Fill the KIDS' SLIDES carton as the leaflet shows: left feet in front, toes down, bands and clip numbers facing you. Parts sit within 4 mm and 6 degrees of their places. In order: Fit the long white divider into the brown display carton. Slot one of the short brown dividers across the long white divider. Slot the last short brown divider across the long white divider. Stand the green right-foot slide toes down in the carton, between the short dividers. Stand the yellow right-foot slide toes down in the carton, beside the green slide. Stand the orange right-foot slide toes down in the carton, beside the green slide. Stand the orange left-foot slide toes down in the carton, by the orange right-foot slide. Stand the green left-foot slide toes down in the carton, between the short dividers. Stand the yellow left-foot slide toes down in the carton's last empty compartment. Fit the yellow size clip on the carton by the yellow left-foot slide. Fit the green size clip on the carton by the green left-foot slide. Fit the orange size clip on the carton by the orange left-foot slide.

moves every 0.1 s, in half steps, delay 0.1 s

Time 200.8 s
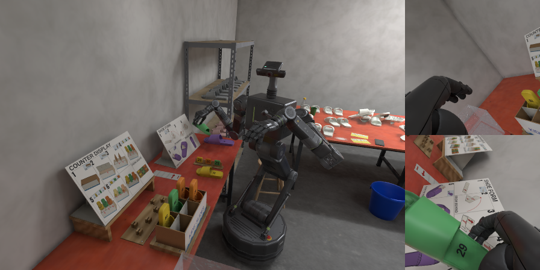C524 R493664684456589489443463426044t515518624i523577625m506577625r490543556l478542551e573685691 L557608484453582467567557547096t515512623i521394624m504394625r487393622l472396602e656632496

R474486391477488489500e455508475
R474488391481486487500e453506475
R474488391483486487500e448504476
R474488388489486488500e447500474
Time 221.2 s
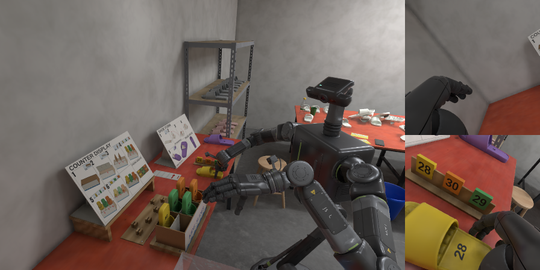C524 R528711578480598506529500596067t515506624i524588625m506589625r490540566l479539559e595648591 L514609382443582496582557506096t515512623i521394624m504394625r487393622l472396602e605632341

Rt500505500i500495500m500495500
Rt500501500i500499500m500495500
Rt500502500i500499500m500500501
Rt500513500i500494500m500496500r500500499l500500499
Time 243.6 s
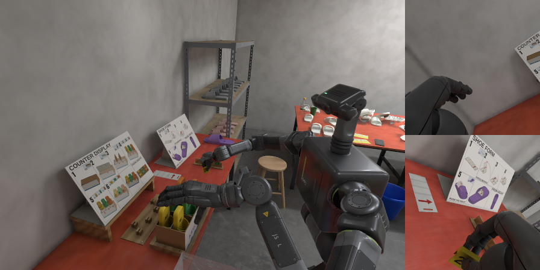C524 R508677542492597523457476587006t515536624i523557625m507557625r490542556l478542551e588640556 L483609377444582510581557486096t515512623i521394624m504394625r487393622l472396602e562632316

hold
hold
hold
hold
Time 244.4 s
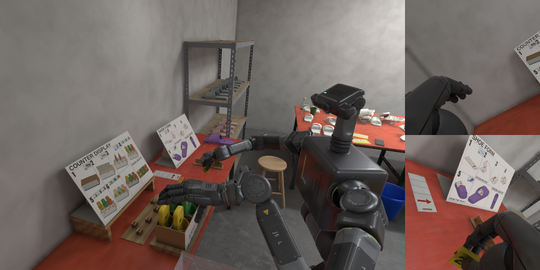C524 R508677543492597523457476587006t515536624i523557625m507557625r490542556l478542551e587640556 L484609378444582510581557486096t515512623i521394624m504394625r487393622l472396602e563632316

R498490461496488501500
R498486437493482503500
R497482417491476503500
R498480400489472504500
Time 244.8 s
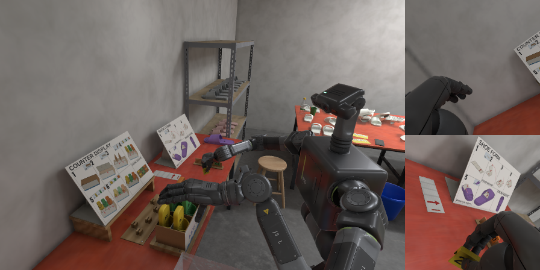C524 R507675533488598519449478583006t515536624i523557625m507557625r490542556l478542551e585642554 L484609378444582510581557486096t515512623i521394624m504394625r487393622l472396602e563632316

R497478392489470504500t500510497m499498500r500501500e471508479
R497478390489470504500
R495478388489470504500
R495480388489470502500
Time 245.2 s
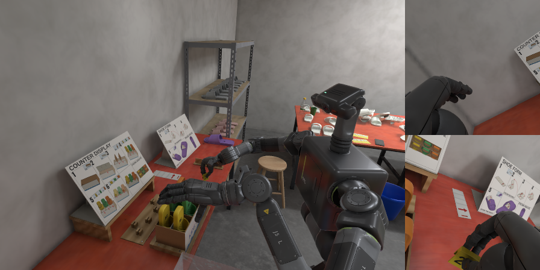C524 R506671511483598509433482572006t514536624i523557625m506558626r490543556l478542551e578644549 L484609378444582510581557486096t515512623i521394624m504394625r487393622l472396602e563632316

R494482388491470503500m500496498e454512456
R491488389493474503500e451510452
R487492389495476503500
R483496390500478502500
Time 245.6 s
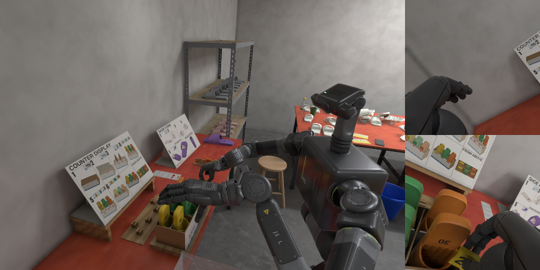C524 R504668487480598500420484558006t514536624i523557625m506558625r490543556l478542551e568647538 L484609378444582510581557486096t515512623i521394624m504394625r487393622l472396602e563632316

R481498388502478500500
R479502387504480501500e446504419 L502498500
R477504387508482503500e449498415
R479506389511484506500e454496410
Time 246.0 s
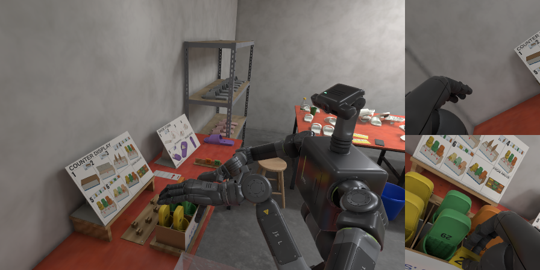C524 R500669464480598499413483545006t514536624i523557625m506558625r490543556l478542551e557648522 L484609377444582510581557486096t515512623i521394624m504394625r487393622l472396602e563632316

R479508391513486506500e458494408
R478510407513488506500
R477510428511490506500
R477512456507492505500
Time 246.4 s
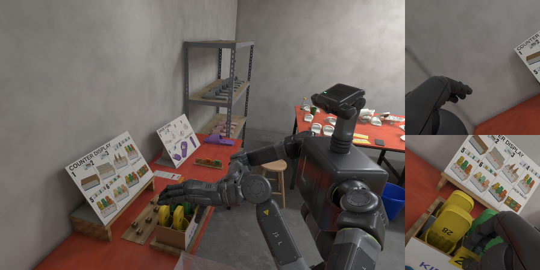C524 R494671443476597507410475535006t514536624i523557625m506558625r490543556l478542551e550647504 L484609377444582510581557486096t515512623i521394624m504394625r487393622l472396602e563632316

R477512478504496503500
R481510495502498502500
R486506502
R493504505
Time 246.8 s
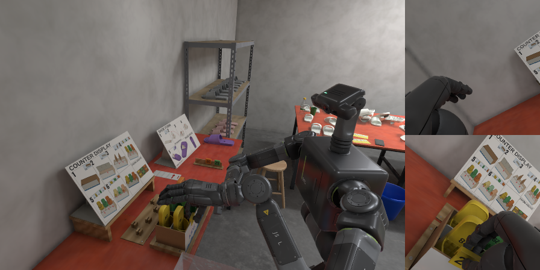C524 R489673438474596509409473531006t514536624i523557625m506558625r490543556l478542551e549647501 L484609377444582510581557486096t515512623i521394624m504394625r487393622l472396602e562632316

hold
hold
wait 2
Rt502510497
R504498503
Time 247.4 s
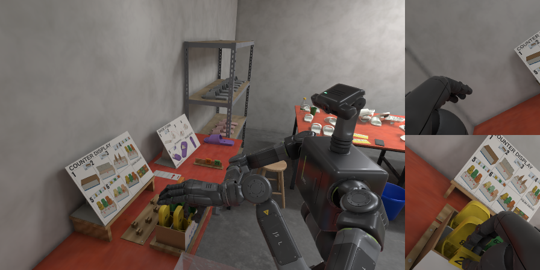C524 R489674439474596509409473531006t514536624i523557625m506558625r490543556l478542551e549647501 L484609377444582510581557486096t515512623i521394624m504394625r487393622l472396602e563632316

hold
hold
hold
R499504504498502500500
R497512504496504497500
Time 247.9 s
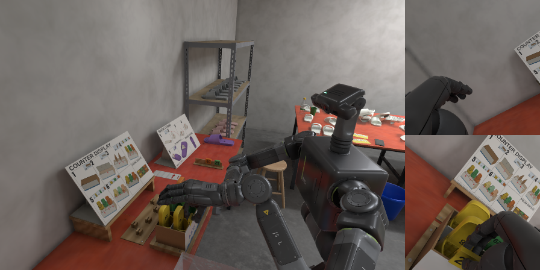C524 R489674439474596509409473531006t515536624i523557625m506558625r490543556l478542551e549647501 L484609377444582510581557486096t515512623i521394624m504394625r487393622l472396602e563632316

R495516503496506497500
R493514503
R495514503
R497514504
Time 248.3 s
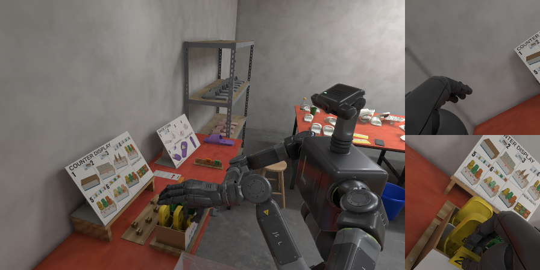C524 R487677439476597508410475535006t515536624i523557625m506558625r490543556l478542551e550649501 L484609377444582510581557486096t515512623i521394624m504394625r487393622l472396602e563632316

R499516504
R502518502
R502518502e502502500
R502514500
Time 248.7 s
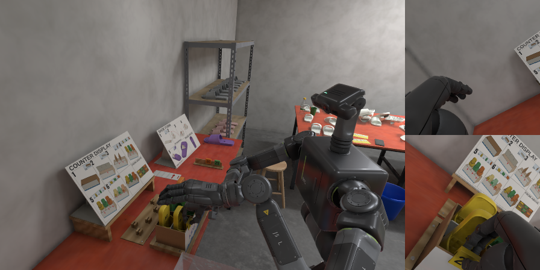C524 R487681439476597508410474535006t515536624i523557625m506558625r490543556l478542551e551650501 L484609377444582510581557486096t515512623i521394624m504394625r487393622l472396602e563632316

hold
hold
hold
Rt501507498i500496499m500498500
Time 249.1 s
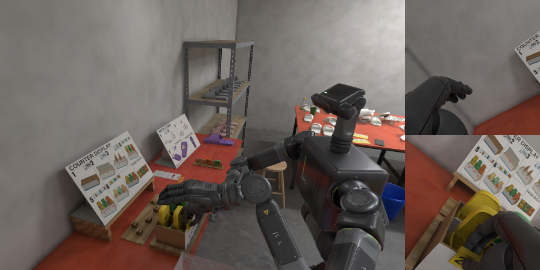C524 R487683439476597508410474535006t515536624i523557625m506558625r490543556l478542551e551650501 L484609377444582510581557486096t515512623i521394624m504394625r487393622l472396602e563632316

Rt500502500i500499500m500499500
Rt500499500i500501500m500501500
Rt500499500
Rt500498500i500502500m500502500
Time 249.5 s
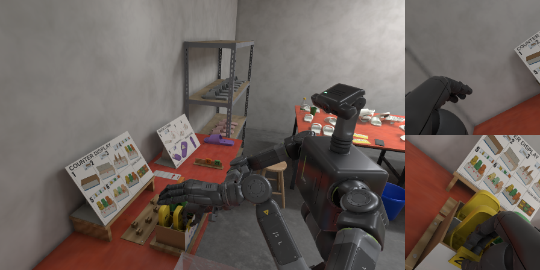C524 R487683439476597508410474535009t514534624i524558626m506559625r490543556l478542551e551650501 L484609377444582510581557486096t515512623i521394624m504394625r487393622l472396602e563632316

Rt500498500i500503500m500503500
Rt500496500i500504500m500504500
Ri500504500r500499502l500499501
Rr500498506l501498505
Rr500499505l500498503
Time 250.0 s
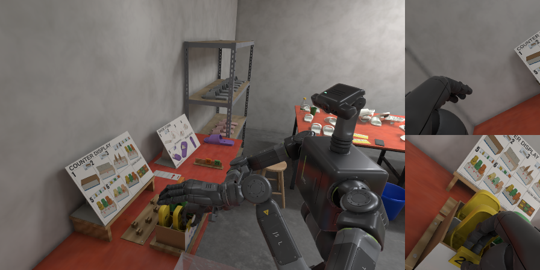C524 R487683439476597508410474535017t514531624i524562626m506563625r490542557l478542551e551650501 L484609377444582510581557486096t515512623i521394624m504394625r487393622l472396602e563632316

Rt501500500r500499503l501498506
R502494502r500500502
R504490503r500500502l501499504
R507480505r500500502
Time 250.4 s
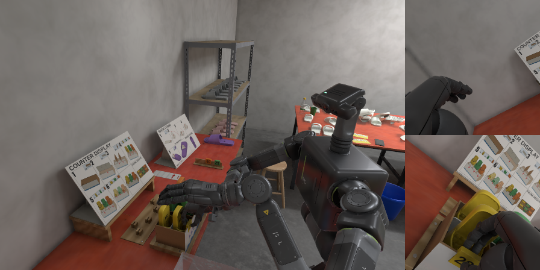C524 R487682439476597508410474535017t515530624i524563626m506563625r490541562l479539558e551650501 L484609377444582510581557486096t515512623i521394624m504394625r487393622l472396602e563632316

R511472510r500500502l500500502
R518468527498500500500r500500502
R527474547r500500502
R537484571498500500500e519500572
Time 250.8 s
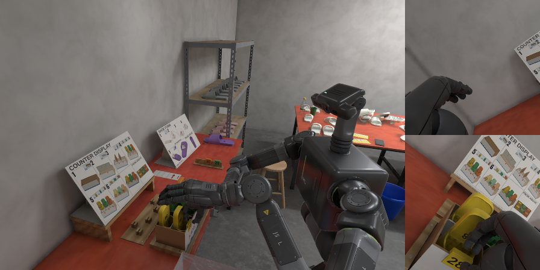C524 R490677443475597507410475535017t515530624i524563626m506563625r490541565l478539560e551649506 L484609377444582510581557486096t515512623i521394624m504394625r487393622l472396602e563632316

R545496586498500500500r500499501e531502586
R545502598498504502500e542504594
R542504604498506502500e550502591
R540508608500510500500e553498587
